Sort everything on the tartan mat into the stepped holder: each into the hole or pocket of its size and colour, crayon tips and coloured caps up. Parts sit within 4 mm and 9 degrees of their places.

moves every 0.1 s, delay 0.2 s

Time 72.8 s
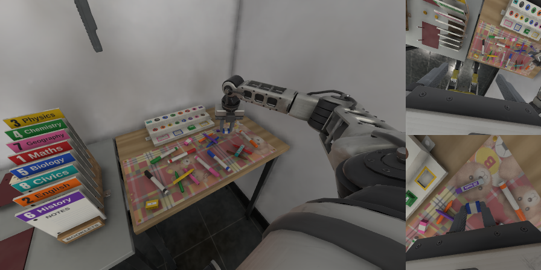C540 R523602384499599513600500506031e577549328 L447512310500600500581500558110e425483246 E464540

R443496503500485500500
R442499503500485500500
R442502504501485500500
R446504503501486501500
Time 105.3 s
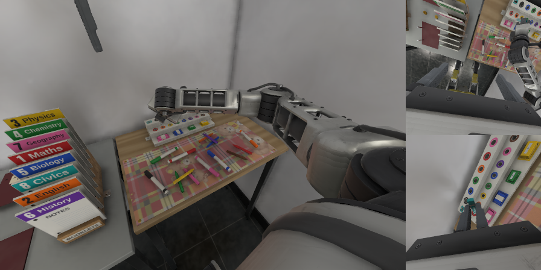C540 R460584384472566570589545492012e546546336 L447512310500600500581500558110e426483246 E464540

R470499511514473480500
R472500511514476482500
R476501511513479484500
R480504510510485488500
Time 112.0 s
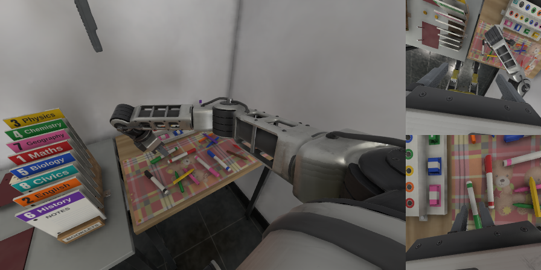C540 R463610353530592527568500426027e518554329 L447512310500600500581500558110e425483246 E464540

hold
R500500500500500501500
hold
R500500500
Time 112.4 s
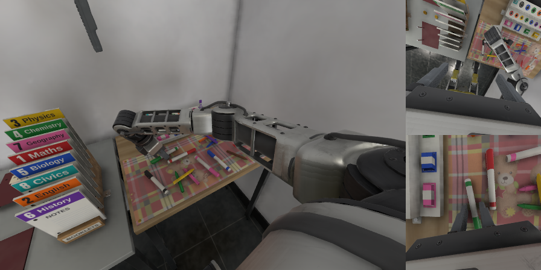C540 R463612353529592527568500426027e519554328 L447512310500600500581500558110e425483246 E464540

R500500500500500500483
hold
hold
hold
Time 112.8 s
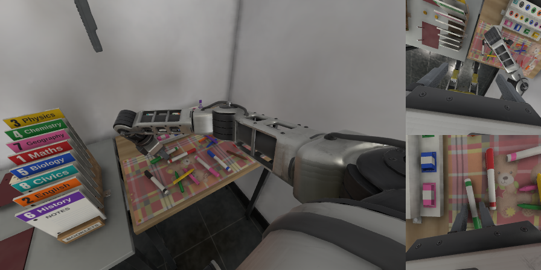C540 R464612353529592527568500426013e519555329 L447512310500600500581500558110e425483246 E464540

R500498500
R500490502501501501500
R500482506502503504500
R501477512505506510500
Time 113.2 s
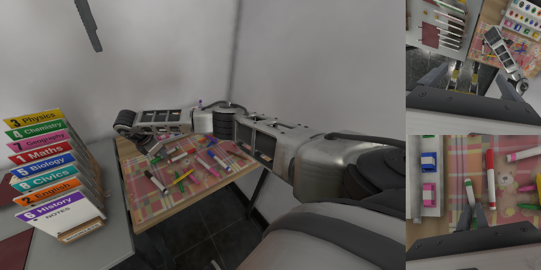C540 R464611353529592528567501426013e519554329 L447512310500600500581500558110e425483246 E464540

R502475518508510517500
R502475524509513523500
R502477527508515526500
R502479529507516528500
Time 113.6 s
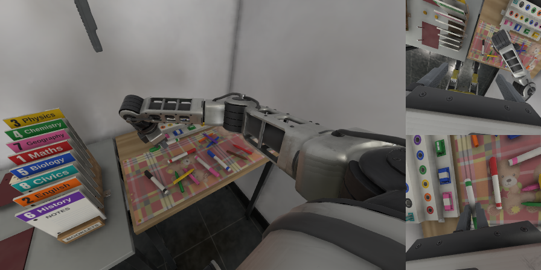C540 R464600361511593534553524419013e530551333 L447512310500600500581500558110e426483246 E464540

R503481530505515528500
R503483531504515529500
R502484531502514530500
R502484531500513530500
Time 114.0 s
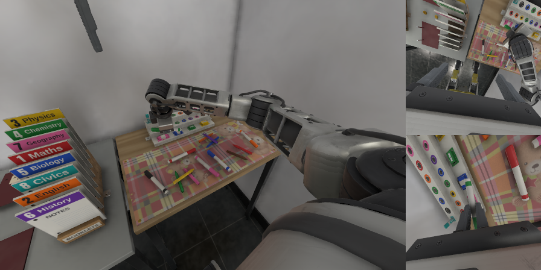C540 R465591374480588543517546413013e546552335 L447512310500600500581500558110e425483246 E464540

R502485531498513530500
R502487531496512531500
R501488531495510531500
R501489531493509531500
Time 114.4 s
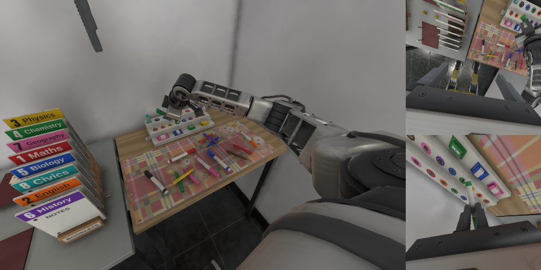C540 R466585388451573547478542412013e558555333 L447512310500600500581500558110e425483246 E464540

R500491530492508531500
R499494528491506528500
R498496524492504523500
R498499519494503517500
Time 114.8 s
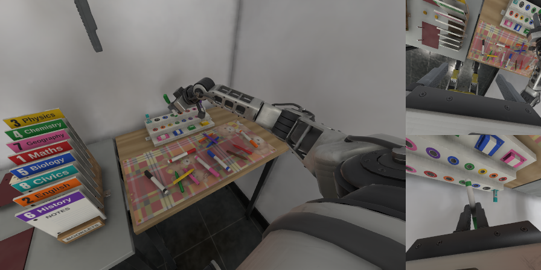C540 R466581401428552547454515413013e561560330 L447512310500600500581500558110e425483246 E464540

R497502515496502512500
R496505509498500506500
R497506505
R498503502500500500500
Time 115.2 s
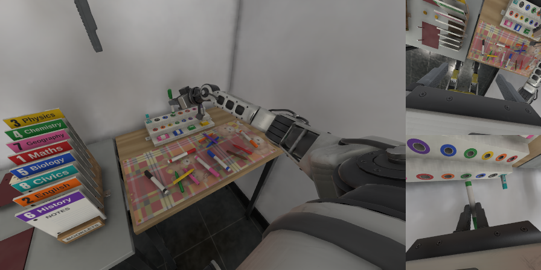C540 R465582408421540545450500413013e557563329 L447512310500600500581500558110e425483246 E464540

hold
hold
R500501500
R500502500
R500504500
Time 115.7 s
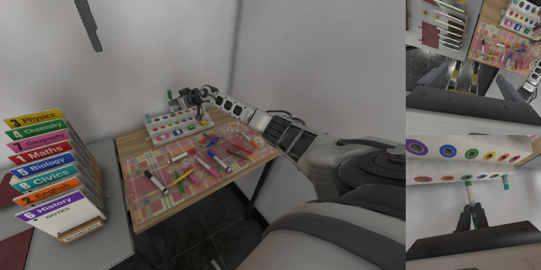C540 R464583408421540545450500413013e556564329 L447512310500600500581500558110e425483246 E464540

R500505500
R500507500
R500510500
R500513500
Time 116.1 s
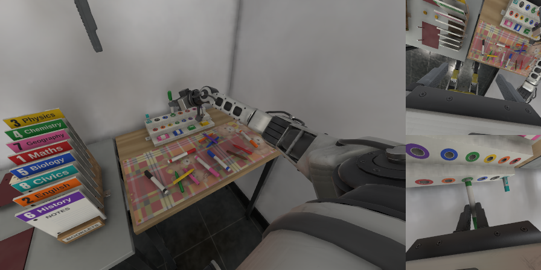C540 R464584408421540545450500413013e556565329 L447512310500600500581500558110e425483246 E464540

R500514500
R500512500
R500509500
hold
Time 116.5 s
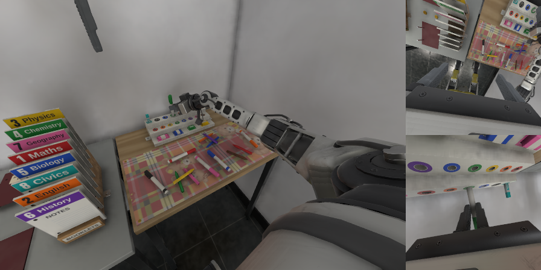C540 R464591408421541545450500413013e555567328 L447512310500600500581500558110e425483246 E464540

hold
R500500500
hold
R500500500500500500515
hold
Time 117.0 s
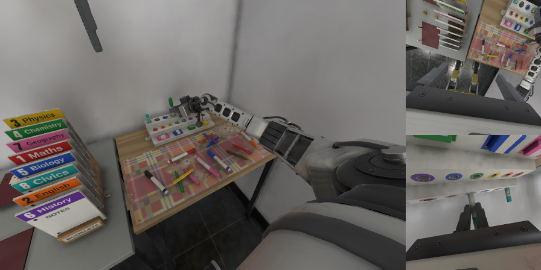C540 R464592408421540545450500413013e554567328 L447512310500600500581500558110e425483246 E464540

hold
hold
R501500499
R506496495
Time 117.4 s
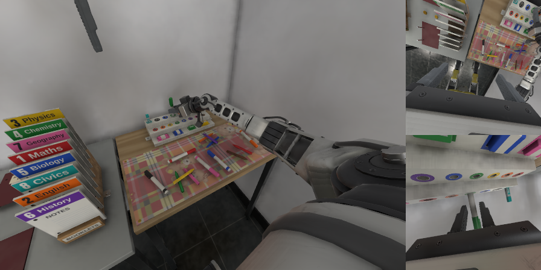C540 R464592408421540545450500413028e554567328 L447512310500600500581500558110e425483246 E464540

R512493488500498498500
R517493479501493493500
R519495470501488487500
R517498463501484483500
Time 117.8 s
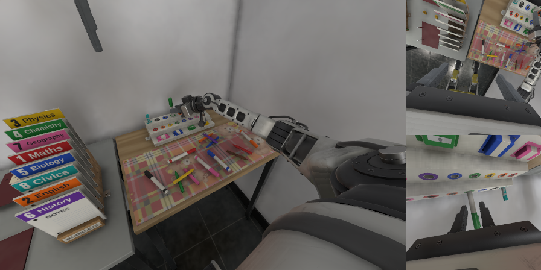C540 R469589403421544542454503411028e562565327 L447512310500600500581500558110e426483246 E464540

R514501459501480481500
R511505458500477481500
R510507458499476482500
R508509458499475484500
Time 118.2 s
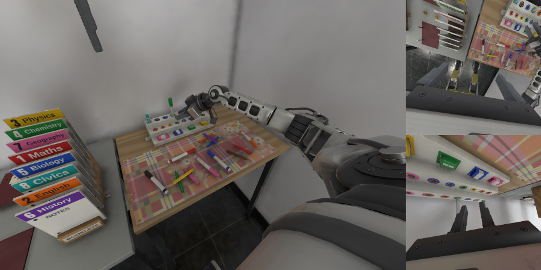C540 R476590384428567518487513402028e571559328 L447512310500600500581500558110e425483246 E464540

R507510459499474485500
R507513459498474485500
R506514460497474487500
R505515465497476489500
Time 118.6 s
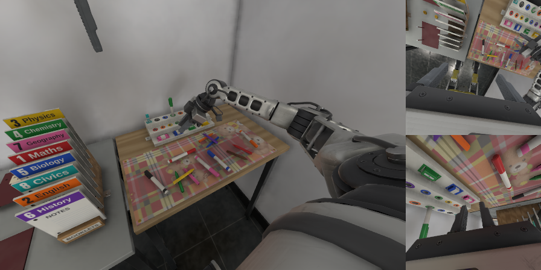C540 R479594368441580495523511403028e570557329 L447512310500600500581500558110e425483246 E464540

R504515471497479492500
R503516478497484494500
R502515484497489496500
R501512492
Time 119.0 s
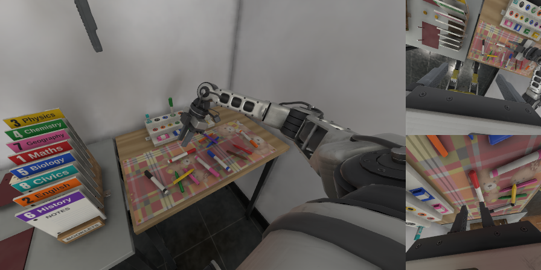C540 R481601355456586475553502415028e566558330 L447512310500600500581500558110e426483246 E464540

R501509497
R500505499500500500500
R500501500
hold
